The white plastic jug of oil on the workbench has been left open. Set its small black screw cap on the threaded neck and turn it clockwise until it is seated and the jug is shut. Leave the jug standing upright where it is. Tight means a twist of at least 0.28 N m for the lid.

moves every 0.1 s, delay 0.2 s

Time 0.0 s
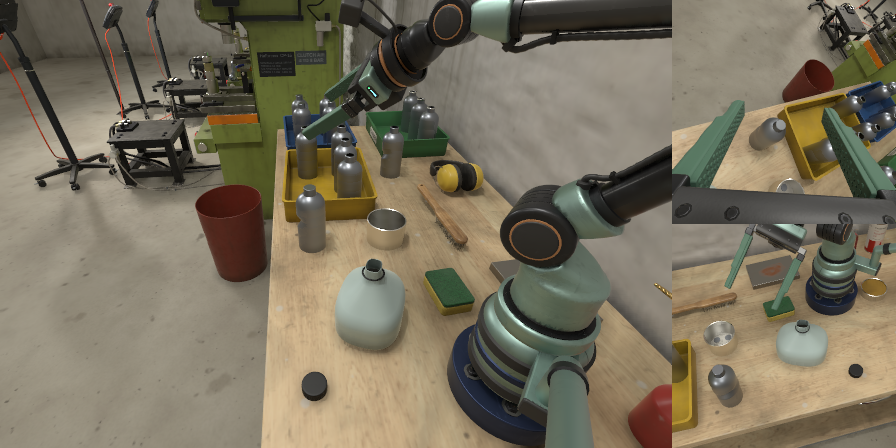C535 R493541384437557553536461585080

hold
R500502495502496496500
R499506487504490491500
R498513476507482483500
R497520467510473476500
R497526459512466473500
R497530454513461472500
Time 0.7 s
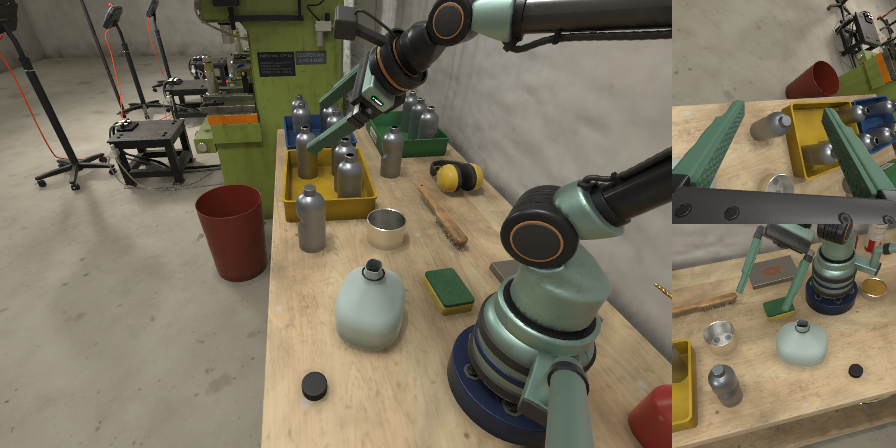C535 R492546376439566544505448585080

R497534453513458472500
R497536454512456473500
R498539455511455475500
R498540456511453476500
R499541457510452478500
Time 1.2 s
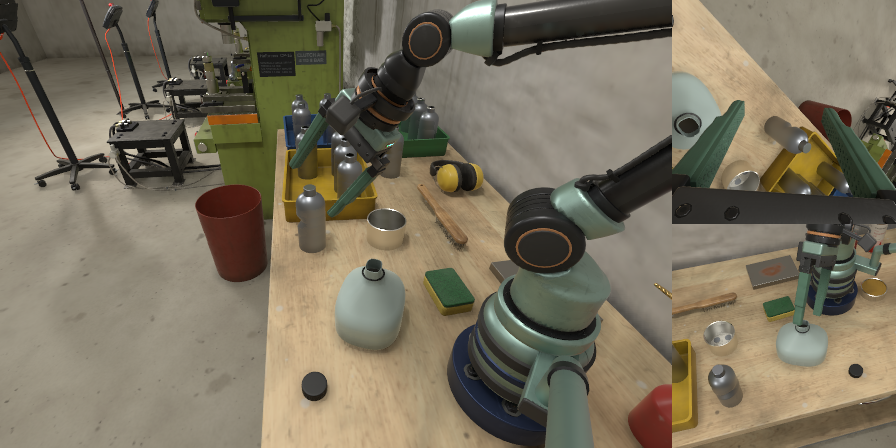C535 R492566351455588518421452537080

R499542459509452479500
R500543462507452480500
R500544464506452481500
R501545466505452483500
R501546469504452485500
